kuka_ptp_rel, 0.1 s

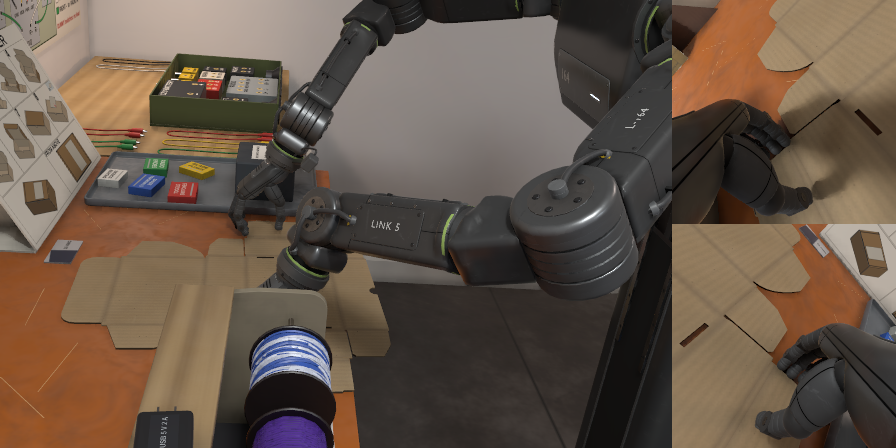R joints 81 34 -121 85 50 -40 74, 556 -169 17, -17 -1 -99, 98 8 -17, 44, tips 13 11 104, 18 68 105, 3 67 105, -10 68 102, -23 70 92. L joints 53 43 -81 92 36 -61 66, 532 198 17, -17 -1 -99, -98 -10 17, 44, tips 13 -11 104, 17 -67 105, 3 -68 105, -10 -68 102, -23 -70 92. Torso joints 743. Base. Camera 535 980 563, -8 -90 -42, -99 5 9

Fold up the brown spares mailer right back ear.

R: PTP_REL {A1 -0.33, A2 1.79, A3 0.18, A4 2.88, A5 -2.22, A6 -1.32, A7 2.00}
R: GRIP(44.1)
L: PTP_REL {A1 -0.41, A2 0.23, A3 -0.18, A4 1.48, A5 -0.80, A6 -0.51, A7 0.41}
L: GRIP(44.3)
